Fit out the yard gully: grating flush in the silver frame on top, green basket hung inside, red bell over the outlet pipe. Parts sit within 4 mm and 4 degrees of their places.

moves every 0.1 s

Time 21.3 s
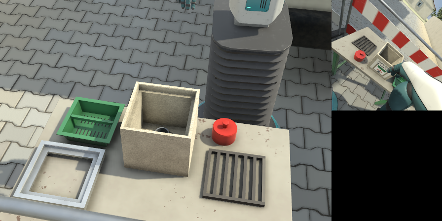C546 R525686574500600500488500401096t515488623i521606624m504606625r487607622l472604602e462679607

R504497500
R508500495502497498500
R515504489504492494500
R521506484506489491500e501516472
R524507483507488490500e501513490
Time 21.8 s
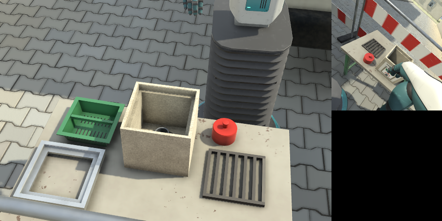C546 R530689571507600506498506400096t515488623i521606624m504606625r487607622l472604602e462683599

R523507486507489489500e501516488
R524507488506489488500e503520480
R524508487506490488500e504524480
R523507487506491488500
R523507488506492487500e505523489
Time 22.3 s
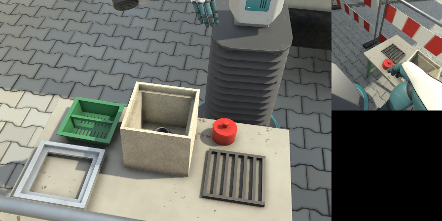C546 R542694564527594522521517404096t515488623i521606624m504606625r487607622l472604602e464694592

R523507489505493487500e503520499
R522507490505494486500e503519503
R522507491505494486500e505524498
R521508491506495486500
R521507491506496485500
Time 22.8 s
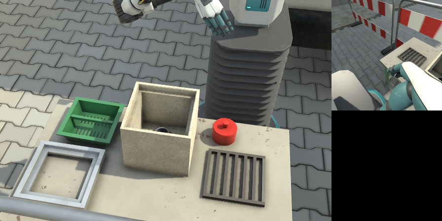C546 R552699560547581536536519409096t515488623i521606624m504606625r487607622l472604602e467707589

R521508491505497485500
R519507492505499486500
R519507492505499485500
R518508491506500485500
R516508491506501486500
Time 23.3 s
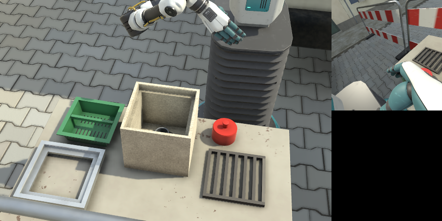C546 R561704556565561544543518412096t515488623i521606624m504606625r487607622l472604602e473722591

R515508492505502486500
R515509493505503486500
R514510493505504486500
R512511492506504486500
R511511492506505486500
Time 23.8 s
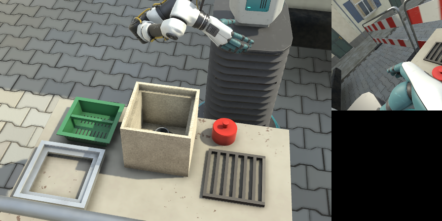C546 R568708552579540545543516411096t515488623i521606624m504606625r487607622l472604602e481736599

R510512493506506487500
R509513493506507488500
R508514493506508488500
R507515493507509488500
R506516495507509489500
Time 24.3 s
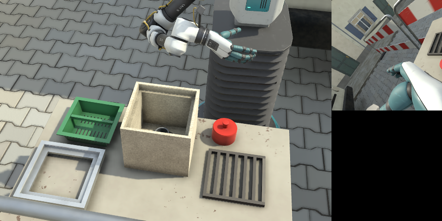C546 R572715548591515538535517408096t515488623i521606624m504606625r487607622l472604602e490746613

R505517495507510490500
R504518495507511491500
R503520496508511491500
R502521498508511491500
R501522499508512492500
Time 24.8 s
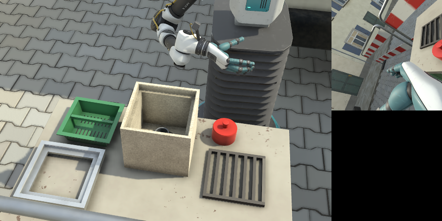C546 R573724545598494520521525405096t515488623i521606624m504606625r487607622l472604602e501751629

R501517499506509495500
R501508500503504498500
R501501499501501500500
hold
hold
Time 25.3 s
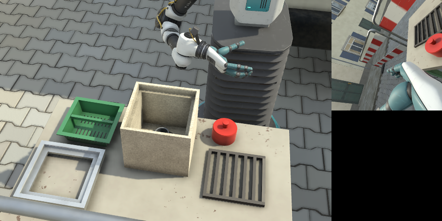C546 R573729544599489511514530406096t515488623i521606624m504606625r487607622l472604602e505751636

R501498500
R500495498501501498500
R498489494502502495500
R495483490503504492500
R492478486504506489500
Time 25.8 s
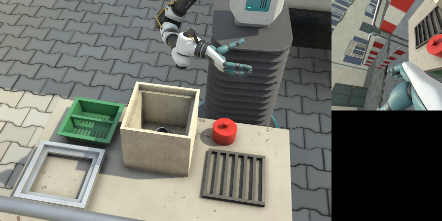C546 R571724541598480507513532406096t515488623i521606624m504606625r487607622l472604602e505751635

R488472483505507486500
R484466480506508482500
R480462478508508478500
R475458476510508474500
R470456475511508471500
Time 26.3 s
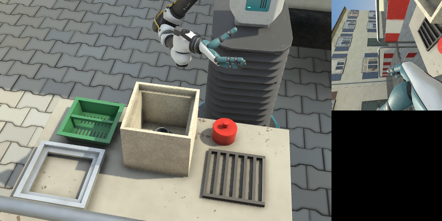C546 R560704529583446488514540410096t515488623i521606624m504606625r487607622l472604602e503752629

R464455474512507467500
R459455474513506464500
R454458474514505461500
R450462474515503458500
R448468474516501455500
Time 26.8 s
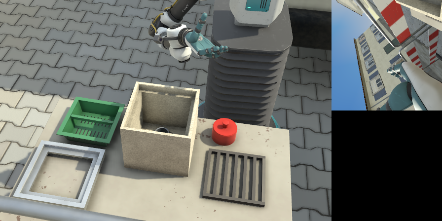C546 R533681514531412464537546419096t515488623i521606624m504606625r487607622l472604602e499752620

R448474474516499452500
R449481475517497450500
R452488475517495449500
R457496475517494449500
R464504476517493449500
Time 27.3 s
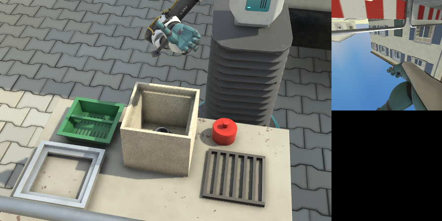C546 R505676500461432438574517435096t515488623i521606624m504606625r487607622l472604602e495750609

R472510477517492449500
R480514479518493450500
R487517481518493452500
R495519483519493455500
R502519486519494459500
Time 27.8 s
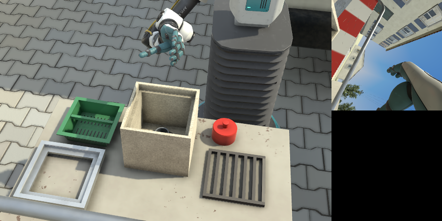C546 R495687490440496420578474443096t515488623i521606624m504606625r487607622l472604602e493748597

R508519489519495462500
R512518492520496465500
R514516495520496469500
R516514498519497473500
R518512501518497477500
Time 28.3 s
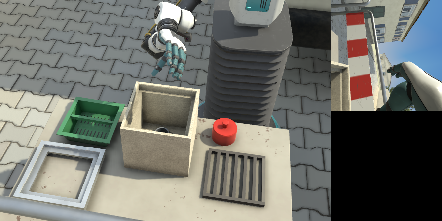C546 R502699486461555426559453434096t515488623i521606624m504606625r487607622l472604602e493744584

R519509503518497480500
R518507505517497483500
R517505507515497486500
R515503507513497489500
R513501507512497491500
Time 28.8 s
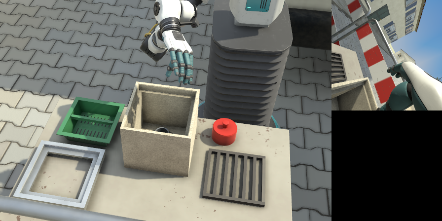C546 R512705489487583446549459423096t515488623i521606624m504606625r487607622l472604602e492740576

R512500507511498493500
R510500506508499495500
R508499505506499497500
R505499504504499498500
hold
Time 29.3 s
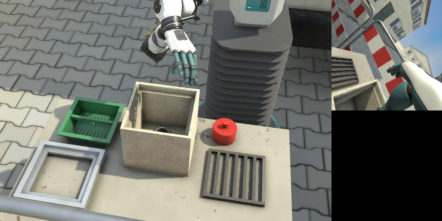C546 R515706492494590457548465420096t515488623i521606624m504606625r487607622l472604602e493738571

R502498501
R502498501500500500500
hold
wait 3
R502497501
R503496501
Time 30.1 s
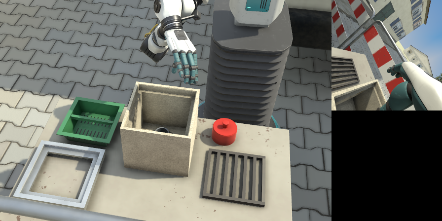C546 R515705492494590457548465420096t515488623i521606624m504606625r487607622l472604602e493737571

hold
hold
hold
B500501500
B501509498
B504523496
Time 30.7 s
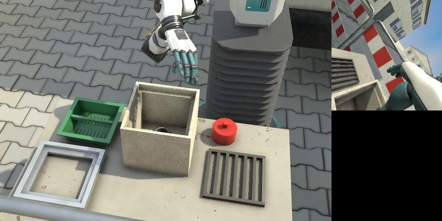C546 R516705493494590457547465419096t515488623i521606624m504606625r487607622l472604602e494737570

B507538493
B509550491
B510558490
B510560490
B509555490
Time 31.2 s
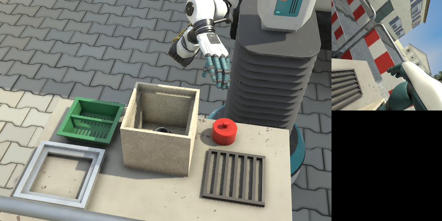C546 R539705487493590457545465418096t515488623i521606624m504606625r487607622l472604602e519738565

B508547491
B506535493
B503520496
hold
hold
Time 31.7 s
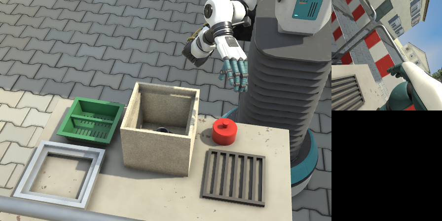C546 R551705483492590458543465417096t515488623i521606624m504606625r487607622l472604602e532737564

hold
hold
hold
hold
hold
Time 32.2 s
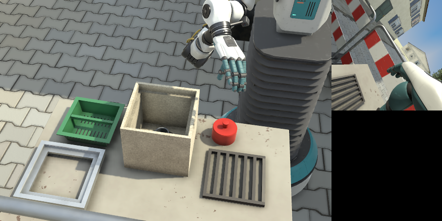C546 R551705484492590457543465417096t515488623i521606624m504606625r487607622l472604602e532738563

hold
hold
hold
R503505502502501500500t500504501i500496501m500495500r500495500l500497502
R504514504503502499500t500512501i500488501m500488500r500488500l500491505
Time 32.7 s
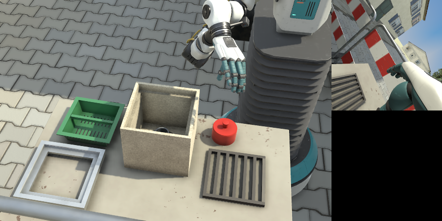C546 R551707484492591459542466416096t515490624i521603625m504604625r488604622l472603603e533738563

R505528507506503498500t500511501i500486501m500488500r500488500
R505539510508505497500t500513500i500488500m500488500r500488500l501491504
R505547512508506497500t500512500i500489500m500488500r500488500l501490503
R506551513507506497500t500512500i500489500m500488500r500488500l500490502
R506553512508506496500t500506500i500495500m500493500r500493500l500494501
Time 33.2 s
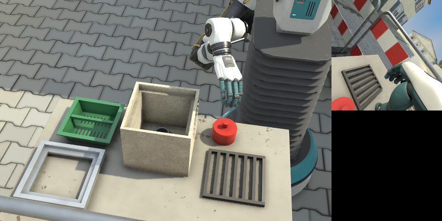C546 R553730490494596472533475409058t515510624i521582626m504584625r488584622l473586609e541750574

R505553511509506495500t500510500i500496500m500498500r500495500l500495500
R504548509509505494500t500503500i500496500m500496500r500496500l500495500
R503541507509505494500t500503500
R502529504508504495500t501511498i500493499m500495499
R502516502505502497500t499500500i500499500m500499500
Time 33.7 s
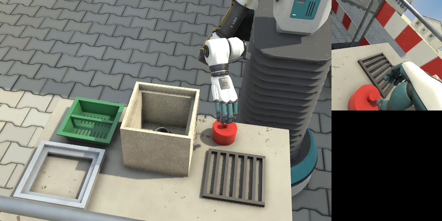C546 R554751494502599486523486404046t515517624i521577625m504579625r488579622l472581609e550758584

R502507501t500499500i500501500m500499500
hold
R501498500500500500500t500498500
hold
R501499501t500505500i500495500m500495500r500495500l500495500
